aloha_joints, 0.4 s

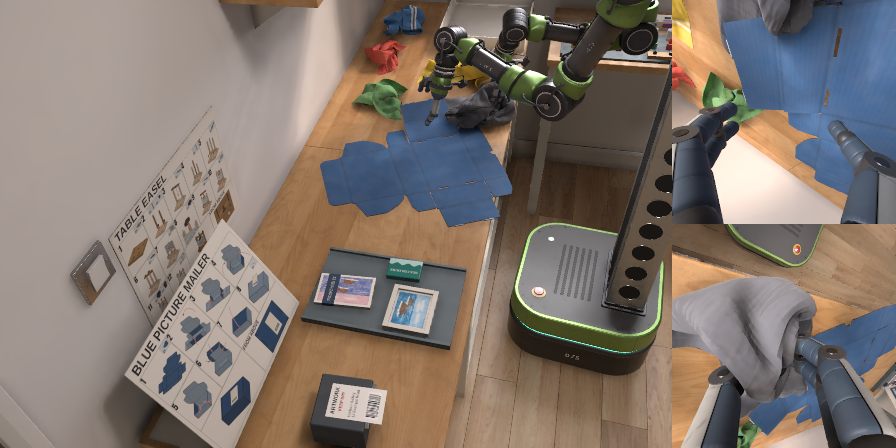R joints -17 -12 115 -18 -91 -97, 398 -105 78, 0 39 -92, -43 83 35, 0, tips 0 -13 147, 12 1 146, -12 1 146. L joints -22 14 92 -22 -107 -42, 580 48 118, 42 -26 -87, -35 84 -41, 100, tips 0 59 145, 12 -58 147, -12 -58 147. Torso joints 683. Base. Camera 118 1621 1221, 33 -64 -70, -92 -38 -10
[-0.387, 0.236, 1.603, -0.381, -1.863, -0.740, 0.79, 0.000, 0.059, 0.145, 0.012, -0.058, 0.147, -0.012, -0.058, 0.147, -0.296, -0.217, 2.011, -0.310, -1.583, -1.696, 0.00, 0.000, -0.013, 0.147, 0.012, 0.001, 0.146, -0.012, 0.001, 0.146, 0.683, 0.000, 0.000, 0.000]

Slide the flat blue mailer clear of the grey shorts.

[-0.467, 0.363, 1.394, -0.441, -1.928, -0.637, 0.97, 0.000, 0.070, 0.145, 0.012, -0.069, 0.147, -0.012, -0.069, 0.147, -0.265, -0.213, 1.995, -0.300, -1.560, -1.735, 0.00, 0.000, 0.002, 0.140, 0.012, -0.007, 0.143, -0.012, -0.008, 0.142, 0.683, 0.000, 0.000, 0.000]
